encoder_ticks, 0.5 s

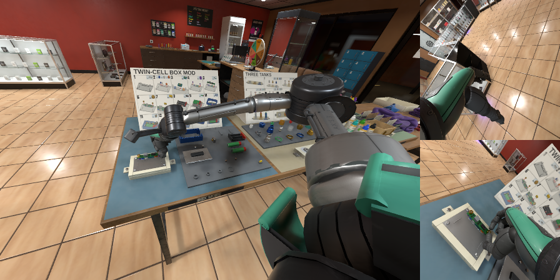R joints 121 58 -120 118 56 -58 75, 534 -194 35, 5 1 -100, 100 -4 5, 3, tips 19 34 105, 19 60 108, 7 45 72, -9 41 65, -21 40 59. L joints 109 68 -61 106 69 -112 58, 477 360 297, 0 0 -100, -85 -53 0, 96, tips 15 12 123, 21 -106 124, 4 -106 125, -13 -107 122, -28 -104 102. Torso joints 233. Base. Head -40 30. Camera 130 -58 400, 59 -56 -58, -64 -76 9
3422,2706,680,3393,2682,1384,2906,3,19,34,105,19,60,108,7,45,72,-9,41,65,-21,40,59,3290,2819,1358,3256,2830,779,2706,96,15,12,123,21,-106,124,4,-106,125,-13,-107,122,-28,-104,102,233,0,0,2048,1589,2389

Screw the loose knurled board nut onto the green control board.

3422,2706,680,3394,2681,1382,2908,0,10,39,105,26,53,107,7,45,71,-9,41,65,-20,40,58,3290,2821,1358,3256,2831,780,2705,96,15,12,123,21,-106,124,4,-106,125,-13,-107,122,-28,-104,102,233,0,0,2048,1590,2389
